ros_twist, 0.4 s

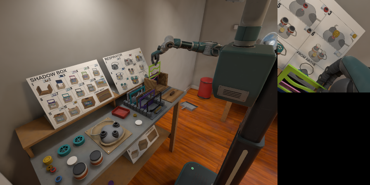R 629 -238 1089, 8 -3 -100, 100 -5 8, 0, tips 15 41 124, 24 53 125, 6 54 125, -10 43 56, -22 42 51. Base. Camera 24 702 1447, 56 -66 -50, -77 -63 -4

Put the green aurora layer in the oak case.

twist: {linear: {x: 0.001, y: -0.002, z: -0.116}, angular: {x: 0.00, y: 0.00, z: 0.00}}
gripper: {position: 0.000}
thumb: {thumb_x: 0.000, thumb_y: 0.000, thumb_z: 0.000}
index: {index_x: 0.000, index_y: 0.000, index_z: 0.000}
middle: {middle_x: 0.000, middle_y: 0.000, middle_z: 0.000}
ring: {ring_x: 0.000, ring_y: 0.000, ring_z: 0.000}
little: {little_x: 0.000, little_y: 0.000, little_z: 0.000}
cmd_vel: {linear: {x: 0.000, y: 0.000}, angular: {z: 0.000}}
